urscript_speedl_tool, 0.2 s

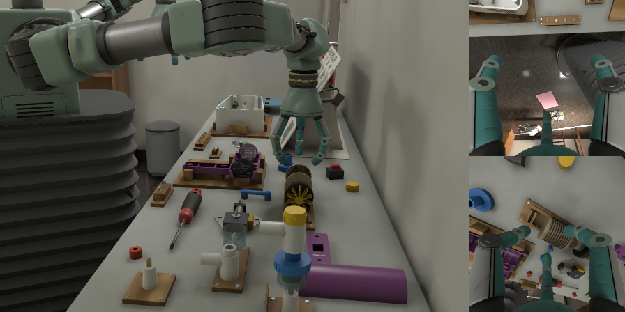R 142 309 967, 0 100 0, -12 0 -99, 61, tips 0 -38 147, 33 19 146, -34 19 147. L -194 152 1406, 0 100 0, 37 0 -93, 142, tips 0 82 147, 71 -41 147, -71 -41 147. Base. Camera 396, 0 31 95, 100 -1 0

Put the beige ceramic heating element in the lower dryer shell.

speedl(in_tool([0.001, -0.002, 0.095, 0.00, 0.00, 0.00]), a=5) # right
rq_move(146) # right
set_thumb([0.000, 0.000, 0.000]) # right
set_index([0.000, 0.000, 0.000]) # right
set_middle([0.000, 0.000, 0.000]) # right
speedl(in_tool([0.000, 0.000, 0.000, 0.00, 0.00, 0.00]), a=5) # left
rq_move(0) # left
set_thumb([0.000, 0.000, 0.000]) # left
set_index([0.000, 0.000, 0.000]) # left
set_middle([0.000, 0.000, 0.000]) # left
set_base([0.000, 0.000, 0.00])
